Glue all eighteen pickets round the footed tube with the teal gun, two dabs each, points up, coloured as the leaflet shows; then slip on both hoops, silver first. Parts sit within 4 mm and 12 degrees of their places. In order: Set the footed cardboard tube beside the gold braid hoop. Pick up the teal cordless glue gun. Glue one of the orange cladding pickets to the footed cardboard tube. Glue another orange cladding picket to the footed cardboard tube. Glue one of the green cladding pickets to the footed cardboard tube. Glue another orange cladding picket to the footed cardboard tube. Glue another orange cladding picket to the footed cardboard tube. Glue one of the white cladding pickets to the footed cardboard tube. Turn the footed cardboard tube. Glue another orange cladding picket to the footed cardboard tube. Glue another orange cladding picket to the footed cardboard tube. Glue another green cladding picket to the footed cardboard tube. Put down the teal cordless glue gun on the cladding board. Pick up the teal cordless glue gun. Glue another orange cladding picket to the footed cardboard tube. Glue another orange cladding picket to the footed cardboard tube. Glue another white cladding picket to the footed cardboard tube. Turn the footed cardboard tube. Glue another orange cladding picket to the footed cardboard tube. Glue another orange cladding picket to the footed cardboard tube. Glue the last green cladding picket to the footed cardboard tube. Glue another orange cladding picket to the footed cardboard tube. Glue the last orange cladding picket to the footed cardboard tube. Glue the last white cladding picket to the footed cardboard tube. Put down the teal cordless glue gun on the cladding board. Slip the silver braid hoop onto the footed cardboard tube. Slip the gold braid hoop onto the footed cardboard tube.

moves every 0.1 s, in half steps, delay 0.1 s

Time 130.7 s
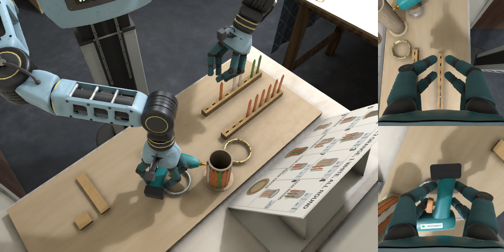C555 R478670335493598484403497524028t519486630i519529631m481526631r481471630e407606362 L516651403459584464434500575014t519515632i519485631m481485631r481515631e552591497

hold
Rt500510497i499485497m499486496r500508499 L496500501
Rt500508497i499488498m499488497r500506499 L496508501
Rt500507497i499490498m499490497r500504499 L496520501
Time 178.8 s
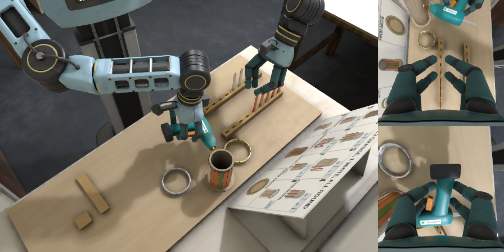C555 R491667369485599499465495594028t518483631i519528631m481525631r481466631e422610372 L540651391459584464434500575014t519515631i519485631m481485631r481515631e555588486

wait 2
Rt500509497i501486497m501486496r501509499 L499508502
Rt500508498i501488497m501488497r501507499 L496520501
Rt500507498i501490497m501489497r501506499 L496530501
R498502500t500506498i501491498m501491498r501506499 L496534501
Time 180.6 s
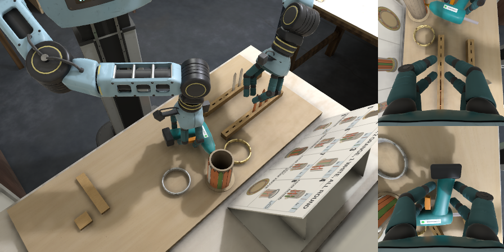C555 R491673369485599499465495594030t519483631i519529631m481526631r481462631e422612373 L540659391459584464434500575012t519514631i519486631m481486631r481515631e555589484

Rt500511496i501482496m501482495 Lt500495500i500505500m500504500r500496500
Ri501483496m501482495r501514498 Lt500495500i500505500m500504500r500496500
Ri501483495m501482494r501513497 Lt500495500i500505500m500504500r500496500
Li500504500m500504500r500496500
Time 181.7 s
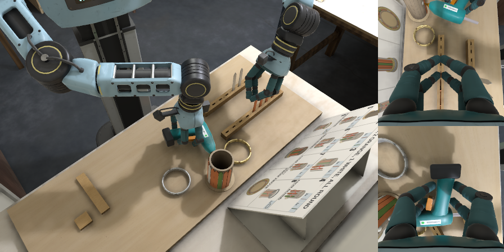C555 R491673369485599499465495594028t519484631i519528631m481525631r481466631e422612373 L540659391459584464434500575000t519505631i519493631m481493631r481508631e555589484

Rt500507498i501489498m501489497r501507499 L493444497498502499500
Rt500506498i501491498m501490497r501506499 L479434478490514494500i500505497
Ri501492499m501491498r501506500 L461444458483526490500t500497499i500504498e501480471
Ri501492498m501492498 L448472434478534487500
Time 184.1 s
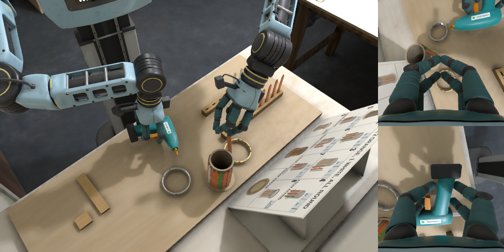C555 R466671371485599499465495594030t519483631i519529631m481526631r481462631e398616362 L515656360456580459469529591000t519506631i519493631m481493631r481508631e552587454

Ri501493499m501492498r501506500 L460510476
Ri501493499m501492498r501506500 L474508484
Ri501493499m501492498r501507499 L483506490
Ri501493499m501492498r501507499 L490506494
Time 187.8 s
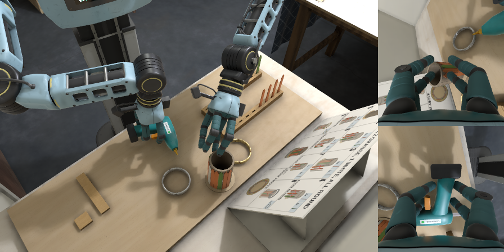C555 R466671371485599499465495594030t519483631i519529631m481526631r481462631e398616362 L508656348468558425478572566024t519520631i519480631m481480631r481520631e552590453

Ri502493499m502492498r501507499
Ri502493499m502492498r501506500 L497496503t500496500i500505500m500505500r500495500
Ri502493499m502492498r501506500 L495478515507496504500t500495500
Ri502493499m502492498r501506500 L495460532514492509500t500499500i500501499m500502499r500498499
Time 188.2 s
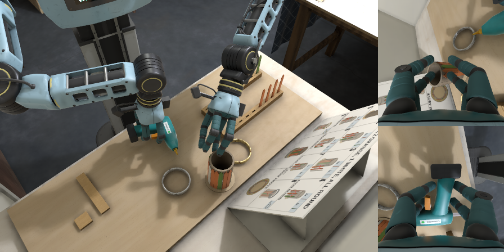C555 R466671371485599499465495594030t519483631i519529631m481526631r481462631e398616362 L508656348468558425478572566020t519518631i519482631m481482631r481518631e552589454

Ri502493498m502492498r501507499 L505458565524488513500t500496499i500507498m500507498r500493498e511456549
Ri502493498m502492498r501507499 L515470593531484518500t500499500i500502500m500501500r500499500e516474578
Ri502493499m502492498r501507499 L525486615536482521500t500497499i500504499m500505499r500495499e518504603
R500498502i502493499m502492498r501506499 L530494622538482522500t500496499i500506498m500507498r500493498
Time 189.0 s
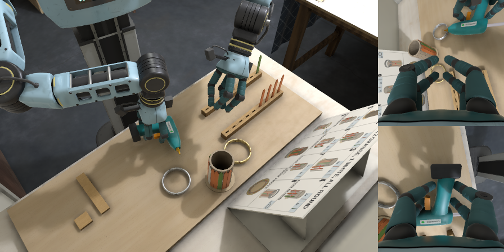C555 R469671372485599500465495594030t519483631i519529631m481526631r481462631e401615363 L516650378467574442453541578011t519514631i519487631m481487631r481512631e555587481

R611488517500500498500i502493499m502492498r501507499 L537502625540482522500
R611490509i502493499m502492498r501507499 L537502623538482522500
R580492490499500496500i502493499m502492498r501507499 L532502612536484521500
R544492469i502493499m502492498r501506500 L524502593531486518500e469524563
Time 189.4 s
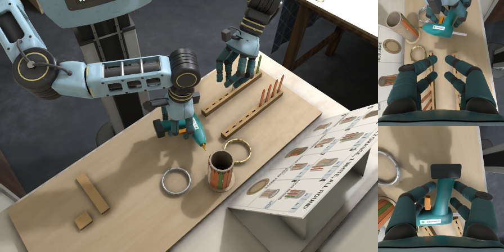C555 R489670374484599500465494594030t519483631i519529631m481526631r481462631e422611373 L524650402462582456439513578013t519515631i519485631m481485631r481515631e549593503

R515494466i502493499m502492498r501506500 L514502558521492512500
Ri502493499m502492498r501506500 L504500528
Ri502493499m502492498r501507499
R498498500i502493499m502492498r501507499
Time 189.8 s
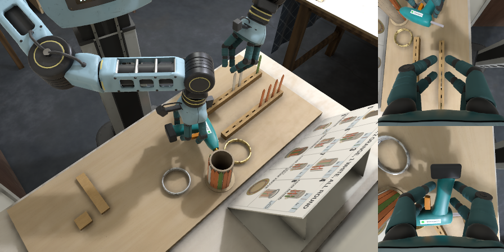C555 R493669369486599500465495594030t519483631i519529631m481526631r481462631e424610374 L526651412459583463434500575013t519515631i519485631m481485631r481515631e547595508

Ri502493499m502492498r501507499
Ri502493499m502492498r501506500
Ri502493499m502492498r501506500
Rt499508497i502489497m502488496r501511499
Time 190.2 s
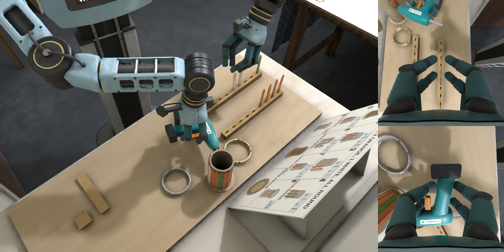C555 R493669369486599500465495594030t519483631i519529631m481526631r481462631e424610374 L526651412458583464435500576013t519515631i519485631m481485631r481515631e547595508

Rt499511495i502483495m502482494r501518497
Rt500512495i502483495m502482494r501518497
Ri502483496m502482495r501516498
Rt500511496i502484496m502482494r501513498
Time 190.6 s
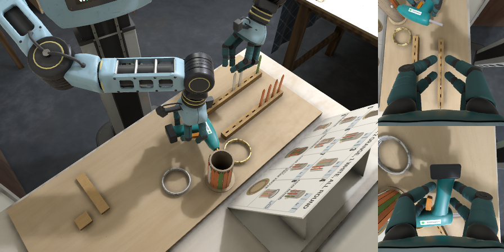C555 R493669369486599500465495594028t518483631i519528631m481525631r481465631e424610374 L526651412458584464435500576013t519515631i519485631m481485631r481515631e547595508

Ri502483496m502482494r501513498
Ri502483496m502482494r501512498
Ri502483496m502482494r501512498
Rt500509497i502487497m502485496r501509499 L497504503
Rt500508498i502489498m502487497r501507499 L497512503
Rt500507498i502490498m502489497r501505499 L499524502
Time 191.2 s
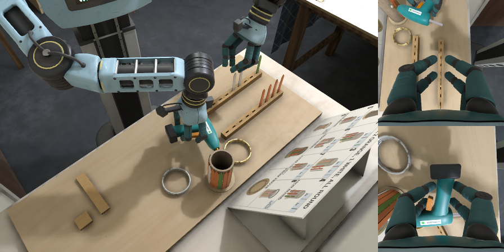C555 R493669369486599500465495594029t518483631i519528631m481525631r481466631e424610374 L526651412458584464435500576013t519515631i519485631m481485631r481515631e547595508

Rt500506498i502492498m502490497r501505499 L498532500
R498508500i502492498m502491497r501506499 L498534500
R498530500t500505499i502493499m502491498r501506500 L496530501
R497540503i502493499m502492498r501506500 L497522503
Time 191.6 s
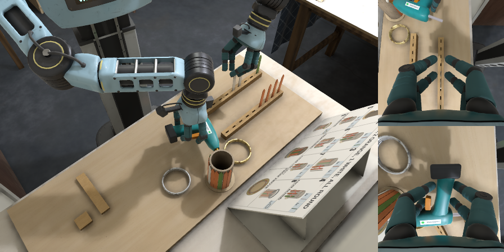C555 R493669369486599500465495594029t519483631i519529631m481525631r481463631e424610374 L526656412458584464435500576013t519515631i519485631m481485631r481515631e547594507

R497530503i502493499m502492498r501506500
Ri502493498m502492498r501507499 L499504502
Ri502494499m502492498r501507499
Ri502494499m502492498r501507499
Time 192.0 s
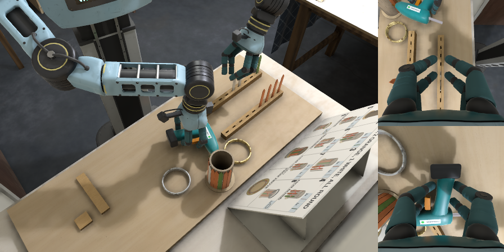C555 R493675369486599500465495594030t519483631i519529631m481526631r481462631e425612375 L527659412458583464435500576013t519515631i519485631m481485631r481515631e547594507

Ri502494499m502492498r501506499
Rt500508497i502489498m502488497r501511499 Lt500495500i500506500m500505500r500496500
Rt500512496i502483496m502482495r501517498 L496498501
Ri502483496m502482495r501518498 Lt500495500i500506500m500505500r500496500
Ri502483496m502482495r501516498 Lt500495500i500506500m500505500r500496500
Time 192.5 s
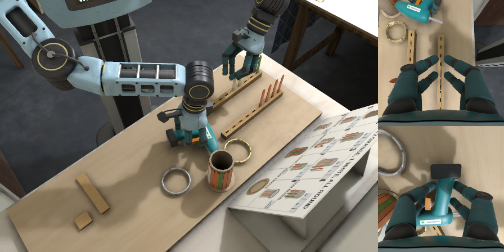C555 R493675369486599500465495594029t519484631i519528631m481525631r481465631e425612375 L526659412458584464435500576004t519511631i519490631m481489631r481512631e547594507

Rt500512496i502483496m502482495r501514498 Lt500495500i500505500m500505500r500496500
Ri502483495m502482494r501513497 Lt500495500m500505500r500496500
Ri502483496m502482495r501513498 Lm500504500r500496500
Ri502483496m502482495r501513498 Lt500497499i500505498m500503499r500498499
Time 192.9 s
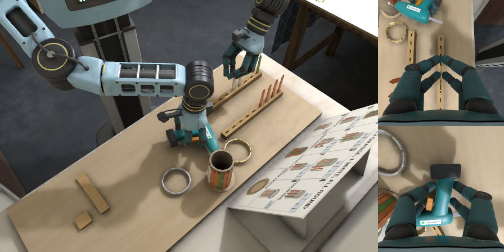C555 R493675369486599500465495594028t519484631i519528631m481525631r481466631e425612375 L526659412458584464435500576000t519506632i519493632m481493632r481509631e548594507

Ri502483496m502482495r501513498 Lt500496498i500508497m500505498r500496498
Ri502483496m502482495r501513498
Ri502483495m502482494r501513497 Li500507497
Rt500511496i502483495m502482494r501513498 Lm500504498r500496498
Rt500509497i502486497m502485496r501509499 L496486501
Rt499508497i502489497m502487496r501507499 L496460501
Rt499507498i502490498m502489497r501506499 L498438490498508499500t500497498i500506497m500504498
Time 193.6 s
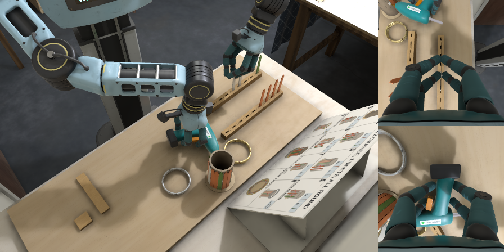C555 R493675369486599500465495594029t519483631i519528631m481525631r481465631e425612375 L526657412458584464435500576000t519506632i519494632m481494631r481509631e547594507

R496498501t500506498i502492498m502490497r501506499 L498430466493522496500
Ri502493498m502491497r501506499 L501446434487534495500
Rt500506498i502493498m502491497r501506499 L503474407484542493500t500497498i500505497
R498498509i502493499m502492498r501506500 L506498392482544494500
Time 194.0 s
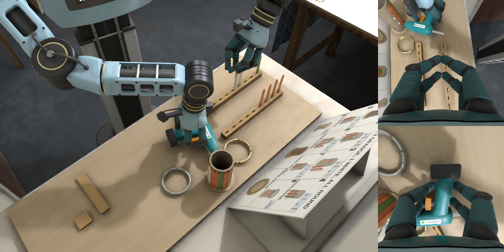C555 R493675369486599500465495594030t519483631i519529631m481526631r481463631e425612375 L527648406456583466445505583000t519506631i519494631m481494631r481509631e550592502

R495498530t500505499i502493499m502492499r501506500 L507512388482544494500e528460364
R478494540i502493499m502492499r501506500 L508514385480542492500e517472361
R450488534i502493498m502492498r501506499e454520472 L511514387480542492500t500498499e505482363
R423482514i502493499m502492498r501506499 L511516387482542492500i500504498e493498364
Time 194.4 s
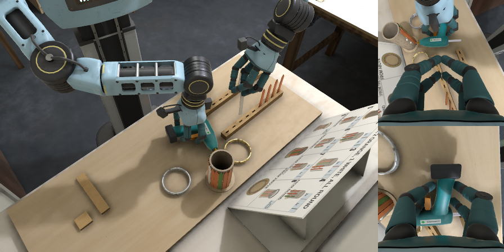C555 R492675374486599499465496594030t519483631i519529631m481526631r481462631e423613375 L528650386450581471469515594000t519506631i519494631m481494631r481509631e555586480

R406480495i502493499m502492498r501506499 L511516387482542492500e482512362
R408480484i502493499m502492498r501506499 L511516395482538492500e475520374
R420484484i502493499m502492498r501506500 L510514411484532493500e471524394
R440488489i502493499m502492498r501507500 L508510439487522495500e474518422
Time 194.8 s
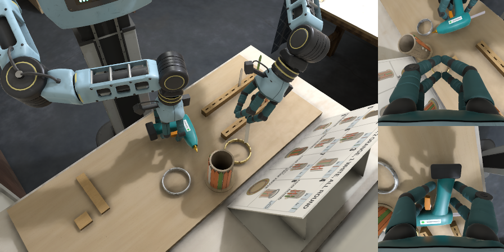C555 R476672372487599499465496594030t519483631i519529631m481526631r481462631e407616365 L531653365445580477497526597000t519507631i519494631m481494631r481509631e552587452

R464492496i502493499m502492498r501507500 L505506468e484510457
Ri502493499m502492498r501507499 L502502489495504497500e492504483
Ri502493499m502492498r501507499 L500500500
Ri502493499m502492498r501506499
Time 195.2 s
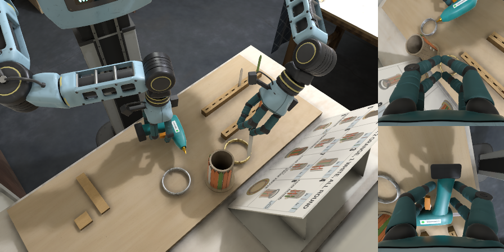C555 R471671372486599500465496594030t519483631i519529631m481526631r481462631e403616364 L531653361445580477502529596000t519507631i519494631m481494631r481509631e550589447

Ri502493499m502492498r501506500
Ri502493499m502492498r501506500 Lt500498499
Ri502493499m502492498r501506500
Ri502493499m502492498r501507499
Ri502493499m502492498r501507499 L494498501
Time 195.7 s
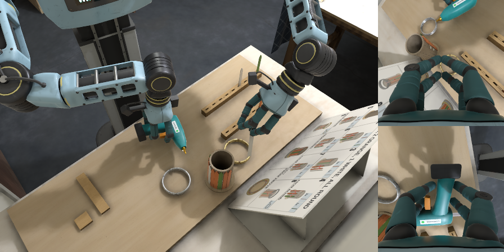C555 R471671372486599500465495594030t519483631i519529631m481526631r481462631e403616364 L532654361445580477502529596000t519507631i519494631m481494631r481509631e550589447

Ri502493499m502492498r501507499 L476502493
Ri502493498m502492498r501506499 L453508484500500502500
Ri502493498m502492498r501506499 L430514479
Ri502493499m502492498r501506500 L418516482t500498499i500503498
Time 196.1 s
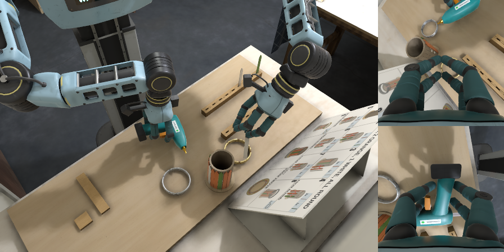C555 R472671372486599500465495594030t519483631i519529631m481526631r481462631e403616364 L527654359445580477502529596000t519507631i519494631m481494631r481509631e549589446

Ri502493499m502492498r501506500 L423514485
Ri502493499m502492498r501506500 L434512489
Ri502493499m502492498r501507499 L453510490
Ri502493499m502492498r501507499 L467508491e491500478
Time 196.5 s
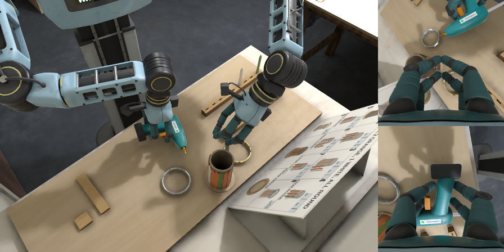C555 R471671372486599500465495594030t519483631i519529631m481526631r481462631e403616364 L515657356445580477502529596000t519507630i519494630m481494631r481509631e548590443

Ri502493499m502492498r501507499 L480506494
Ri502493499m502492498r501506500 L487504497
Ri502493499m502492498r501506500 L492504500
Ri502493499m502492498r501506500 Lt500499499
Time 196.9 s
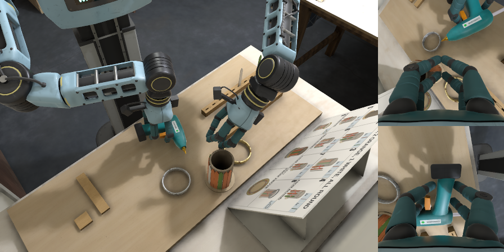C555 R471671372486599500465495594030t519483631i519529631m481526631r481462631e403616364 L512659355444580477502529596000t519507630i519494630m481494631r481509631e546590441

Ri502493498m502492498r501507499 L497500505494500499500t500502500i500499500m500500499r500499499
Ri502493499m502492498r501507499 L498498509483500498500t500510501i500491501m500493500r500506500
Ri502493499m502492498r501507499 L499496513471500499500t500514501i500485501m500487500r500510500
Ri502493499m502492498r501506500 L499494513461500499500t500512501i500486501m500488501r500510501
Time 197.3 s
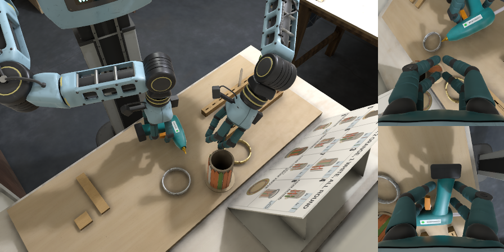C555 R471671372486599500465495594030t519483631i519529631m481526631r481462631e403616364 L511659356445578470502537593012t519515631i519487631m481488631r481513631e548590444

Ri502493499m502492498r501506500 L498494511455500500500m500492500
Ri502493499m502492498r501506500 L498494509451500501500t500502500i500497500m500496500
Ri502493498m502492498r501507499 L499492506451500501500
R498498500i502493499m502492498r501507499 L499490502453500503500t500499500r500501500
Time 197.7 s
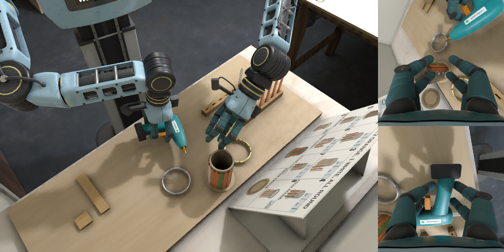C555 R472671372486599500465495594030t519483631i519529631m481526631r481462631e403616364 L511658357445569453502558581027t519522631i519479631m481480631r481519631e552593453

Ri502493499m502492498r501507499 L498490492467500501500
Ri502493499m502492498r501506499 L495490481
Ri502493499m502492498r501506500 L496492472494500499500t500499500i500501500
Ri502493499m502492498r501506500 L495496470498500500500e492502473
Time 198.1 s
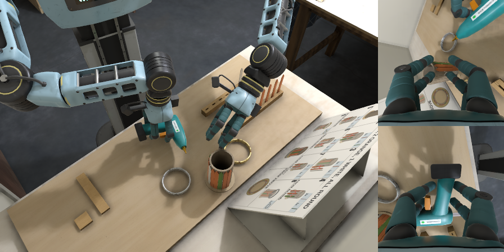C555 R472671372486599500465495594030t519483631i519529631m481526631r481462631e403616364 L512656354444559441502572570026t519521631i519479631m481480631r481520631e553598459

Ri502493499m502492498r501506500 L497496478e493502477
Ri502493498m502492498r501507499 L497496486e495496481
Ri502493498m502492498r501507499 L499498494e497498486
Ri502493499m502492498r501507499 L497498495e497500488
